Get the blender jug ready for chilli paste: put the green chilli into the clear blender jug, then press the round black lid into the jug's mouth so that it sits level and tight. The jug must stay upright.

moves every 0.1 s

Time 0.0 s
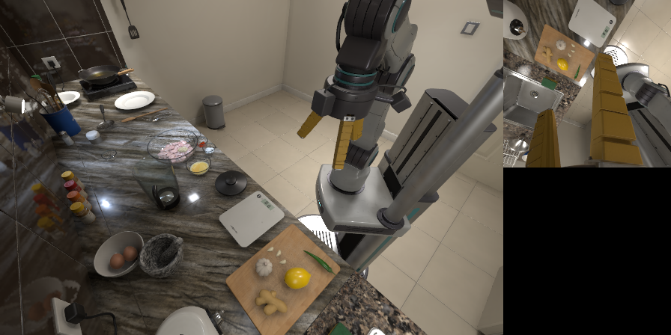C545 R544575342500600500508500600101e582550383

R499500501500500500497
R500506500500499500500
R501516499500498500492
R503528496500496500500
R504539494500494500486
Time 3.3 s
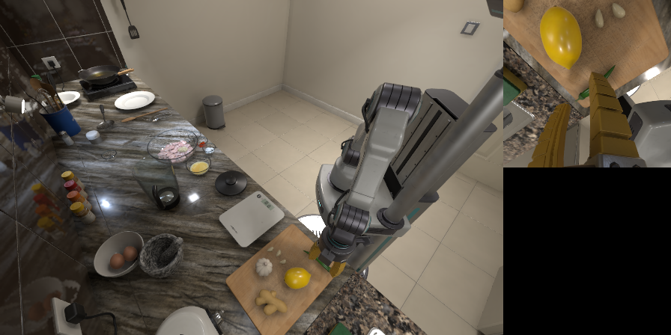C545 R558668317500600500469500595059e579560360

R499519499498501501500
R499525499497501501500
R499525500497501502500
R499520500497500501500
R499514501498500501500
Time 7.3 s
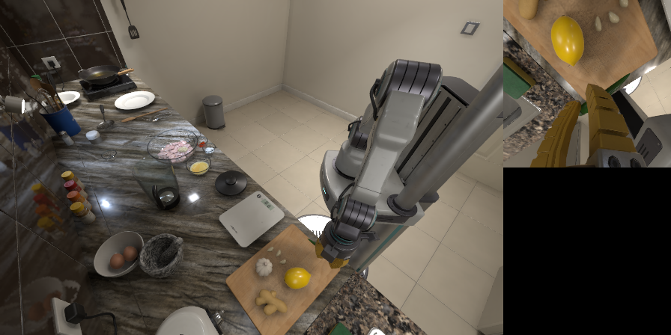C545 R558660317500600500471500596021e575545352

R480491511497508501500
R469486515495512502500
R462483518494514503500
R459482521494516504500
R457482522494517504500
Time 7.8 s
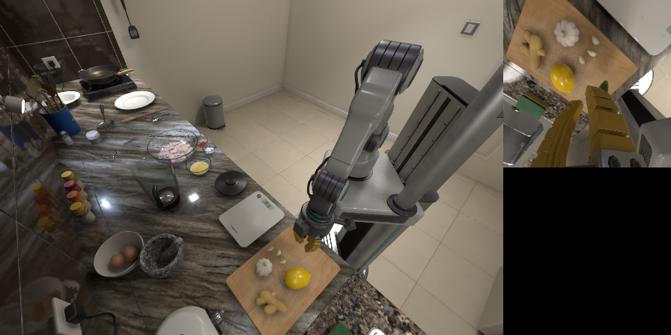C545 R539651325493599491496509600016e570540363

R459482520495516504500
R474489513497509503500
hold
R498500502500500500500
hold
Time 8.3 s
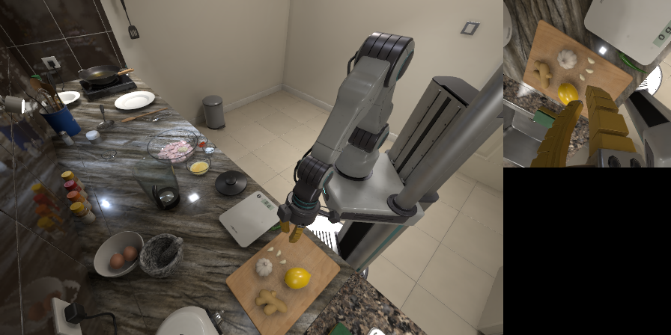C545 R530648329489599488507512599016e568538369

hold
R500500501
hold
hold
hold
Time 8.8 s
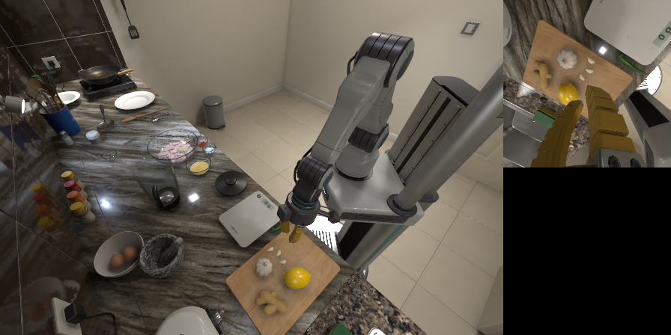C545 R530648329489599489507512599016e568538369

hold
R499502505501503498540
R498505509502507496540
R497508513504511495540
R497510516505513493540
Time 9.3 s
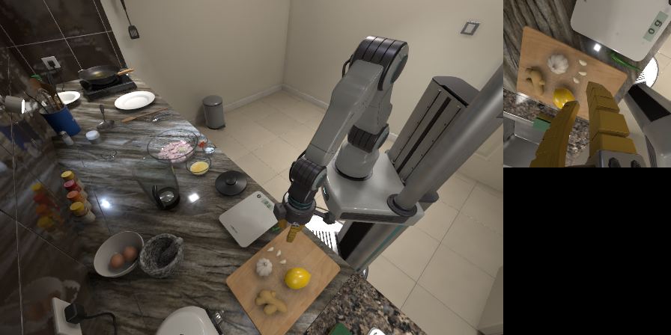C545 R530650333494600494520507598033e566540368

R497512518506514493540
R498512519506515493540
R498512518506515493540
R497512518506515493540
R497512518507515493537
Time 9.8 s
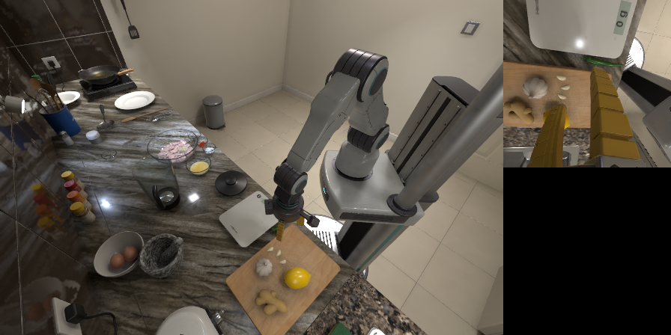C545 R528657342507600506547491588076e558545367

R497512518507515493500
R498512517507515493500
R498512517507515493500
R498513517507514494500
R499515516507513494500
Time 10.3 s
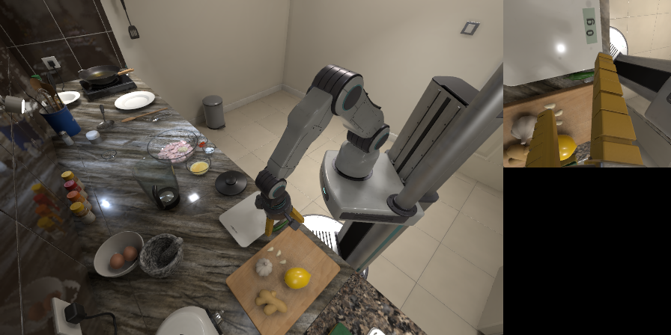C545 R526664352523596516567473569101e548553366

R499522513506511495500
R499528509504508497500
R500528504502504499500
R501525501
R501521500500500500500
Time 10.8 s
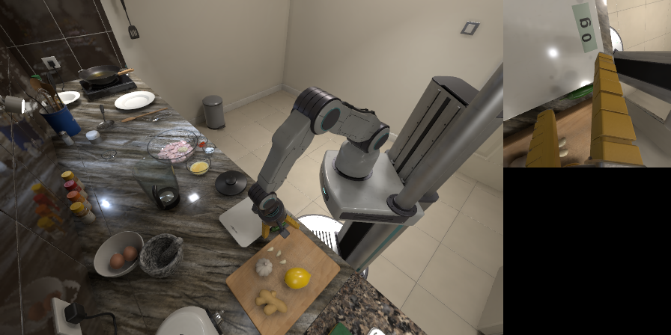C545 R526679355529594519572466560101e539565364

R500516500
R500509501
hold
hold
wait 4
R501500500
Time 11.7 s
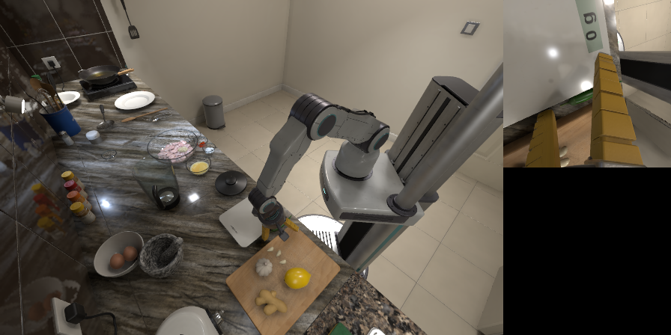C545 R526682355529594518572466560101e538568363

hold
hold
hold
R499499502
R498499504
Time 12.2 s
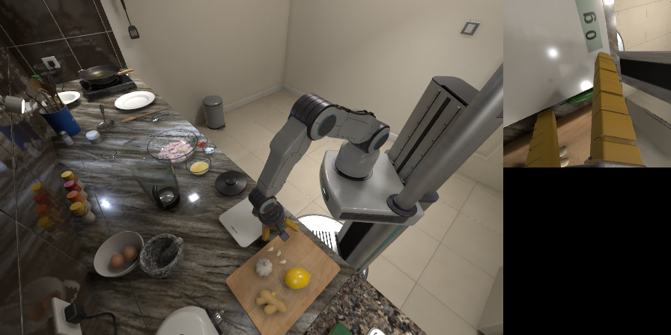C545 R526682355529594518572466560101e538568363

R497499505
R496500506499500500500
R496500505
R497500505
R496500506
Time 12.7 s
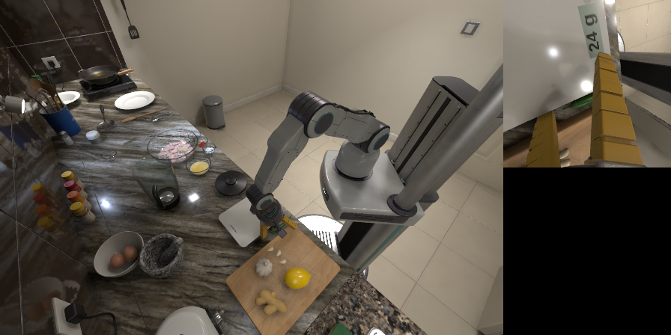C545 R524682357529594517572467561101e537568365

R496500506500501499500
R496500506
R496500506499501500500
R500500501500500500500
hold
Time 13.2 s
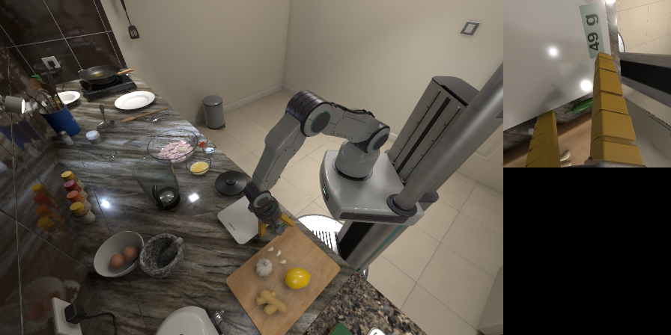C545 R523682359530594517571466562101e535568366

R501500499
hold
hold
hold
R500500502
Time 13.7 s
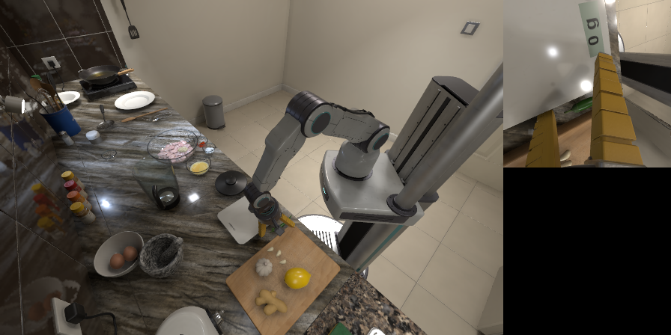C545 R523682359530594517572466561101e536568366

R498500504500501500500
R496500507499501500500
R495500508
R495500507
R496500505
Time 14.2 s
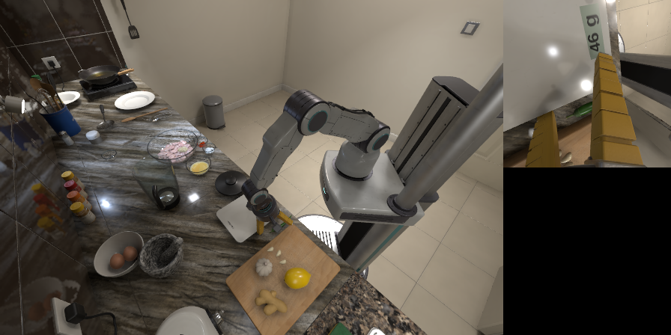C545 R521682361530594516572467561101e534568368

R499500502
R504500496
R509499489502500500500
R511499486502500501500
R511499486
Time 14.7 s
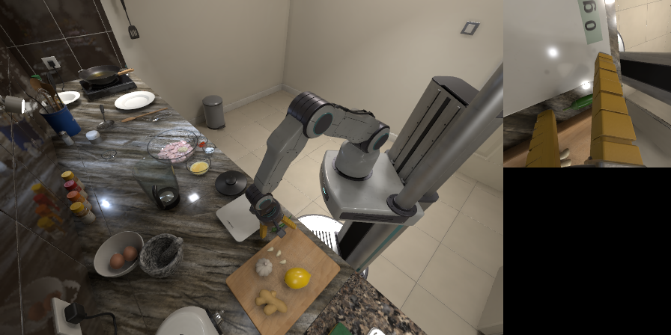C545 R525682356529594518572466560101e536568365

R511500488501500501500
R510500489501500501500
R506500494
R501499499500500500500
R499499502
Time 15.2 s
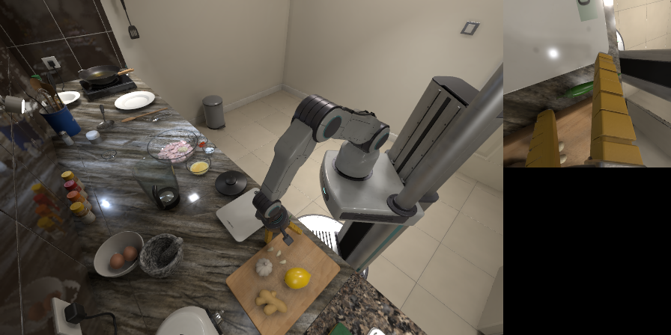C545 R528682352528594520572466560101e540568360

hold
hold
R502500499
R503500497
R504500496500500500500
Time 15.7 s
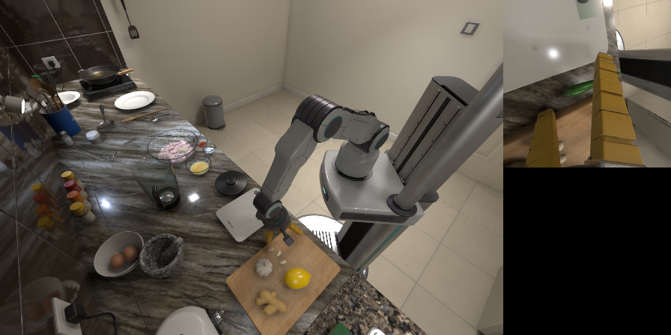C545 R529682351528594520573466560100e540567360

R504500496500499500500
R504500496500499500500
R504500496
R504500496500499500500
R504500496
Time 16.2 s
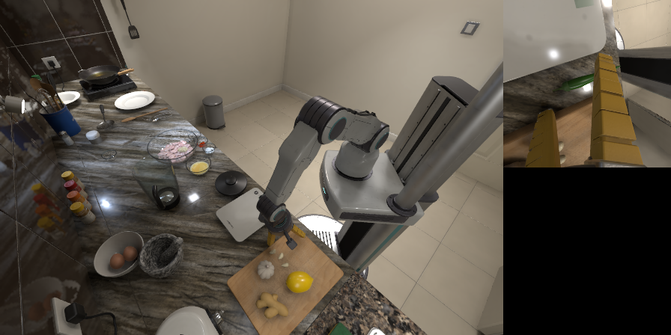C545 R531682349527594521573466559100e542567358

R504500496500499500500
R504500496
R503500497500499500500
hold
hold
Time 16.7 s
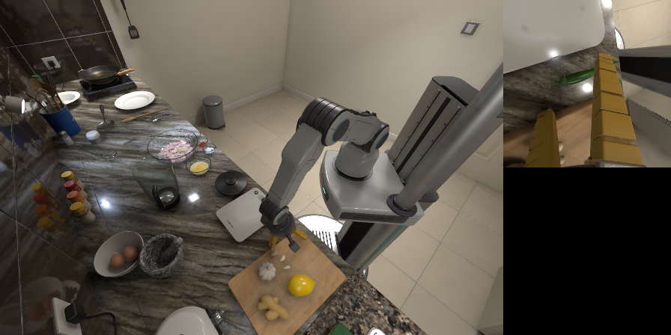C545 R532682348526594521573466559100e543567356

hold
R498489503497497501479
R496481506495494502460
R495484507492491504460
R495494507491489506460
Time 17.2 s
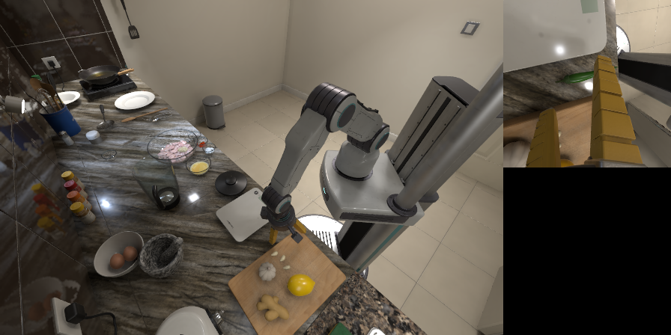C545 R530676349520597515568476569094e545561360

R495500507490488508460
R495503507490487508460
R496504506492487508460
R496504505493488508460
R497502504495491507500
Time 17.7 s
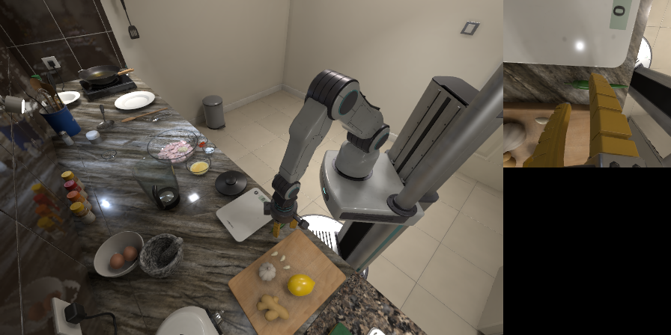C545 R528678352503600502552497586052e546555365

R498501503497494505500
R499501502498497502500
hold
R500500501500500500500
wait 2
R500505501
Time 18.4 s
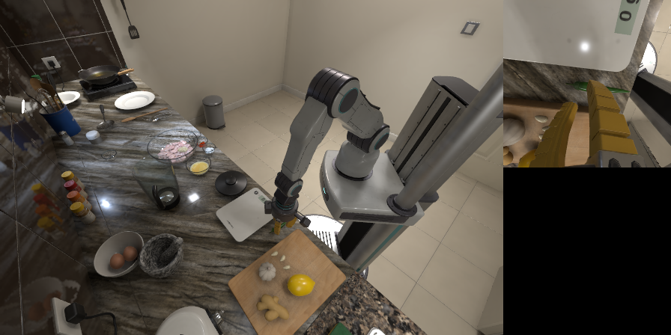C545 R528678353500600500548500588035e546555366

R500511501
R500514501
R500514501
R500512501
R500509501
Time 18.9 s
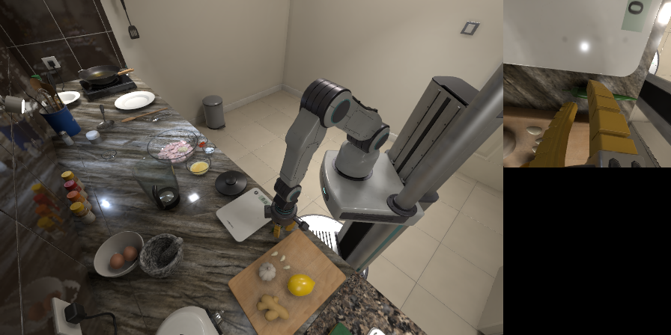C545 R528685353500600500548500588035e543560364

R500504501
hold
R500500501
hold
R500500501500500500480
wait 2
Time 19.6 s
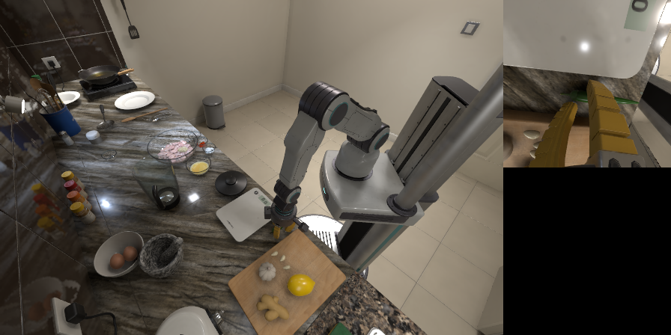C545 R528686353500600500548500588035e542561363

hold
hold
hold
hold
hold
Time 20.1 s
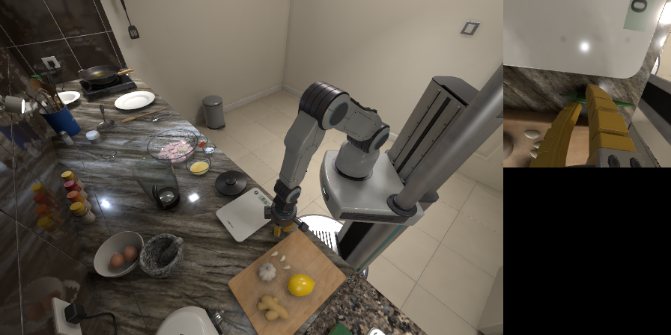C545 R528686353500600500548500587020e542561363

hold
hold
R500489500
R499477501
R493468504499501501500
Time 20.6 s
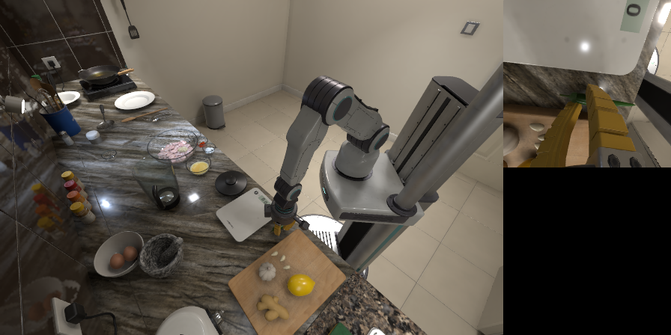C545 R527681353500600500548500588020e545557365

R485466506498503503500
R480472507498504504500
R481480506498503503500
R488490504499502502500
R496497502
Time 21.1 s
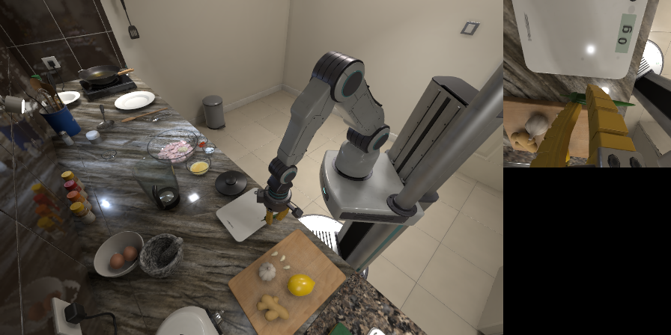C545 R519668355494600497553506585020e549548373

hold
hold
R492493504499501502500
R482486507498503504500
R473478510497504505500
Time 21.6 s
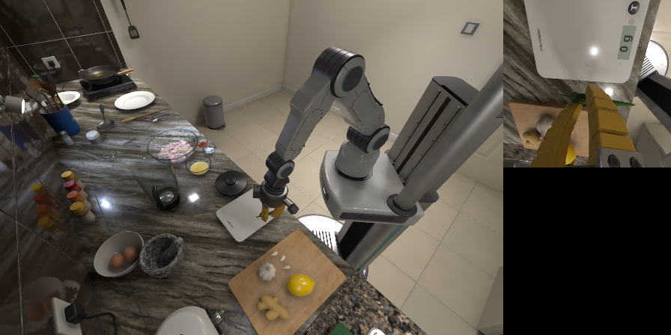C545 R514664357490599495555510583020e550547375

R467473512497505506500
R463470513497505507500
R461469514497505508500
R461468514497506509500
R461468515497506509500
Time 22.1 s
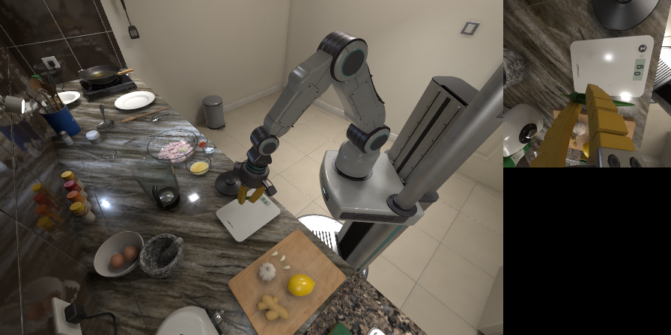C545 R493647363475596491561523576020e552542384

R461468515497506508500
R460468515497506508500
R460469515497506509500
R460469515497506509500
R460471516498506509500
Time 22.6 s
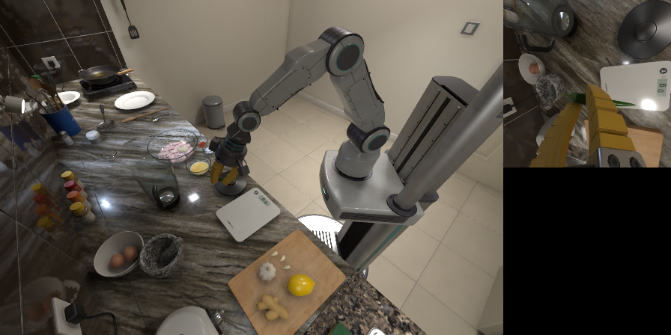C545 R471630369459591490565537567020e552541390

R459473516498506509500
R456476516497506510500
R455479517497506510500
R454482518497506510500
R453484517497506510500
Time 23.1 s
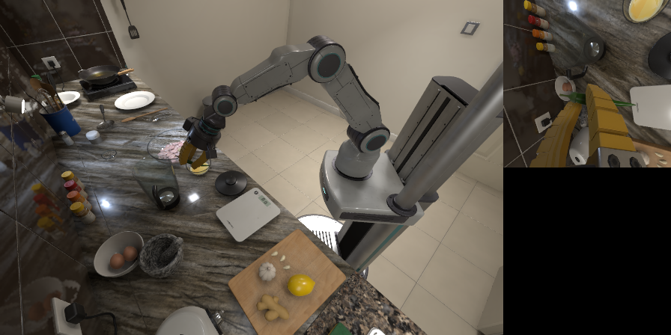C545 R447618377444582491564551557020e544546393

R452488518497506510500
R452492518497506511500
R451495518497506511500
R451497517497506511500
R454500517497506510500
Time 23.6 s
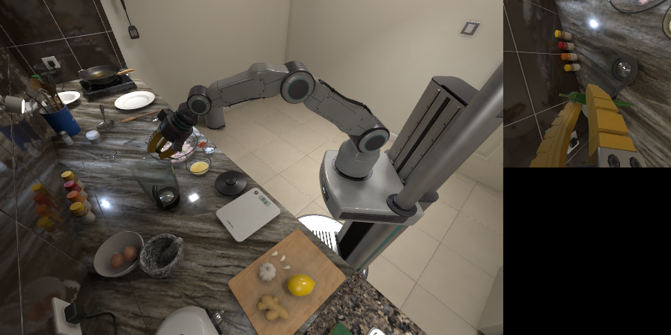C545 R420615386429570493560565547020e530562396

R458501515497505510500
R466501512498504508500
R474501509498503506500
R486500506499502504500
R496500503
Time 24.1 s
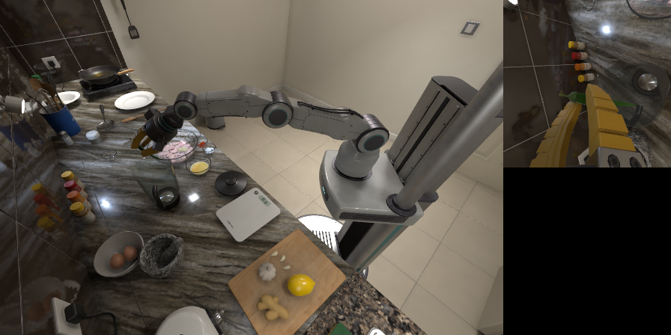C545 R405615390422562495555573541020e520583397

R501498501500500501500
hold
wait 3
R501500501
hold
hold
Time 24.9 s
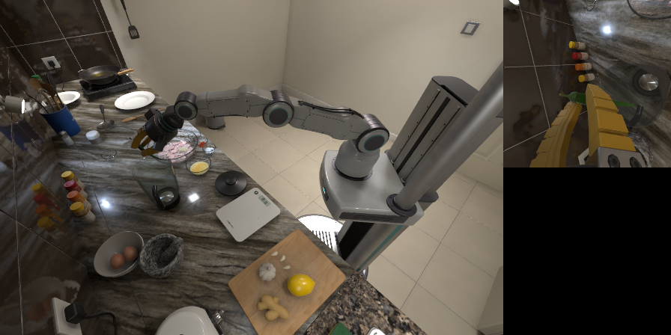C545 R406615390422562495555573541020e520583397

R500505502498502500500
R499511502495504500500
R498518501492506500500
R497522501490508500500
R497528501491507500500
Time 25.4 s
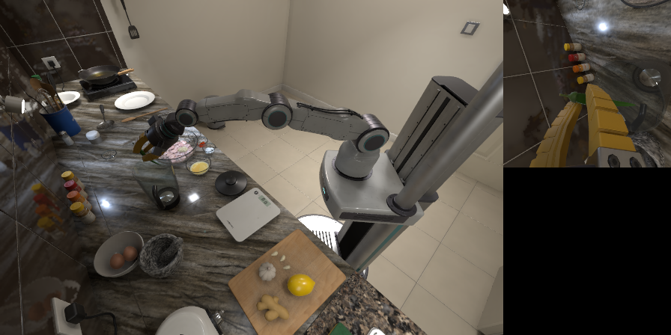C545 R405623390422562495558576528020e519586397

R497532501493505500500
R497530500
R498527500499501500500
R499521500
R499514501500500500514
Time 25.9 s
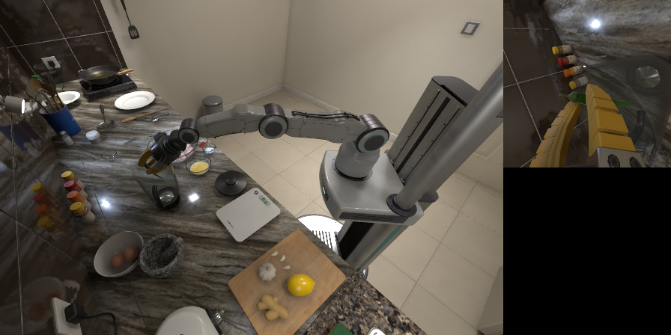C545 R403639390422562495560578520020e517594397

R500507501
hold
hold
hold
hold
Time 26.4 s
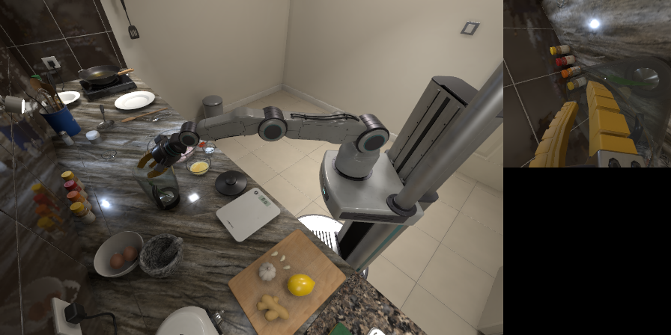C545 R403641390422562495560577520035e516596397

hold
hold
R504488501
R509476502
R516465503
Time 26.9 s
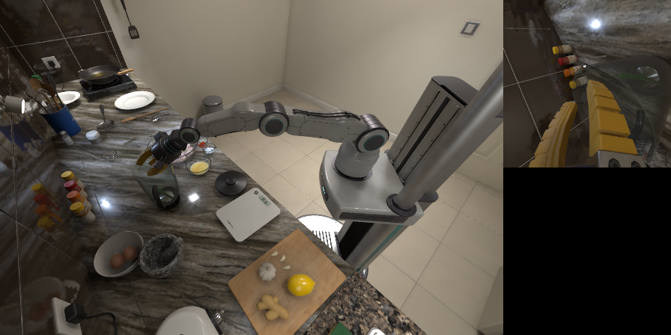C545 R404636390421562495560578520035e518589397

R523463505499501499508
R530474508498502499500
R534490511498503499500
R537498512497504499516
R543501514497504498500
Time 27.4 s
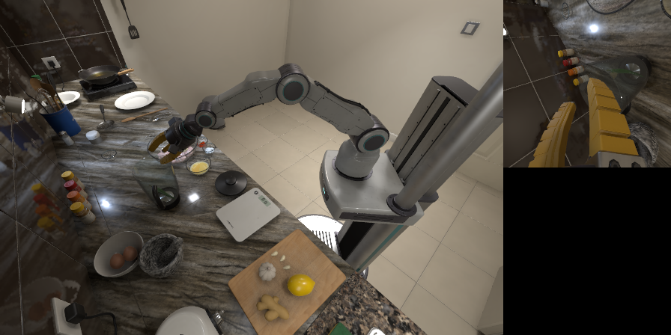C545 R420625394422562497561578515045e530562399

R549505515497505498513
R551509516497505498500
R551513516497505498506
R548520515497505498500
R544527514497505498504
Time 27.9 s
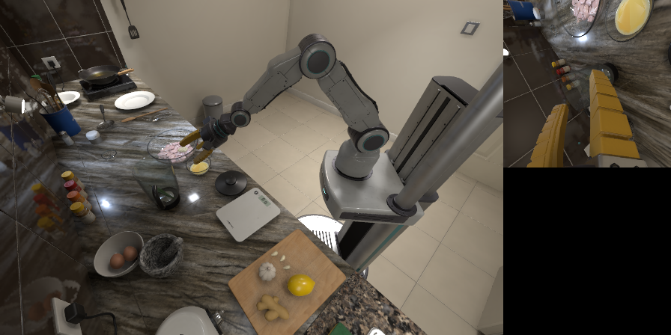C545 R447630402423564500563577505066e543547403

R539535513498504499500
R535540512499504499500
R530544510499503499500
R527545508499503499504
R524545508499503500500
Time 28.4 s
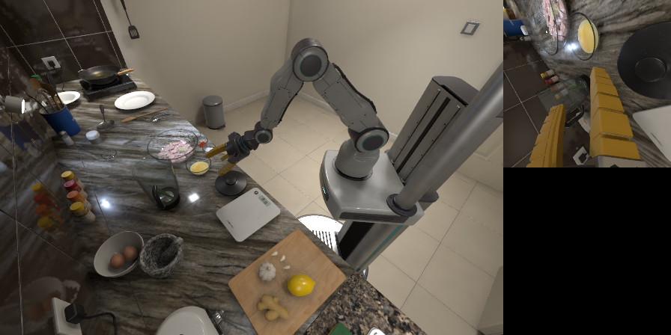C545 R466652408424565503565576498075e538552405

R522541508499502500500
R518532506499502500500
R512522504
R506511502
R502503501500500499500
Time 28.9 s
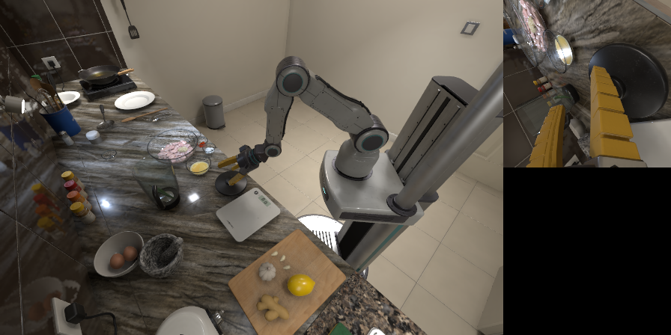C545 R474667410424564505564577495075e530562407

hold
hold
R500500501
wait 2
R499500501
hold
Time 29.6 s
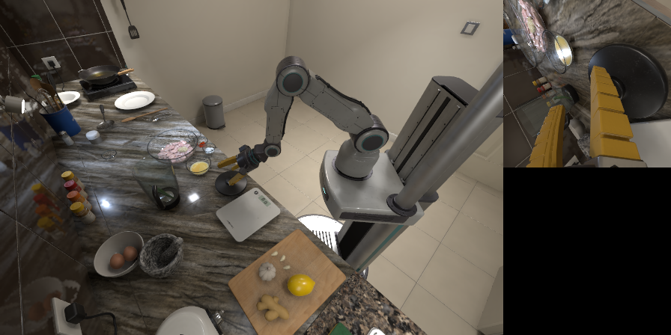C545 R473667410424565505565576495075e530562407

hold
R501501500500500500496
R501507500
R502514500500500500495
R501515500
R501513500
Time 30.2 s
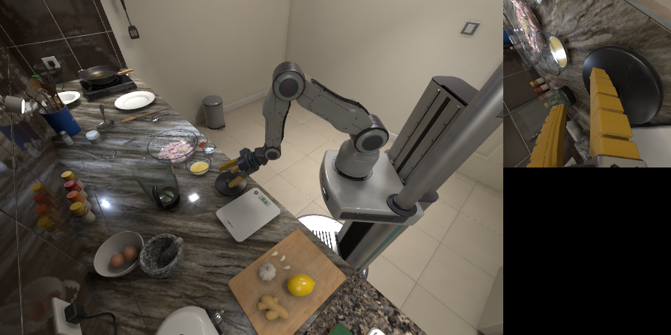C545 R474672410424565505565576495071e527566407

R501510500
R500507501
R500504501
hold
hold
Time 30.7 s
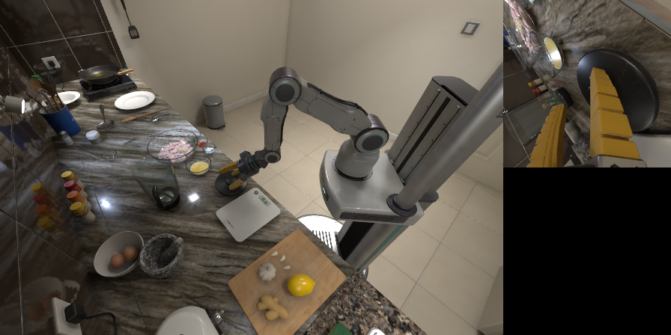C545 R474675410424565505565576495071e525570407

R499500501
R498500501500500500460
R498500500500500500460
R500500500500500500460
R500499500500500501460
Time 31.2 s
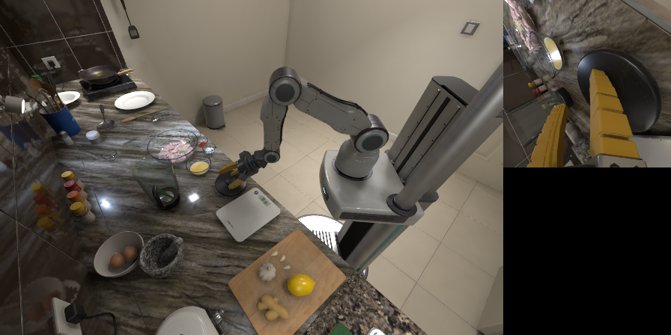C545 R473675410424565505565576496064e525570407

R500500500500500500460
R500500500500500500460
R500500500500500500460
R500500501500500500460
R500500501500500500460
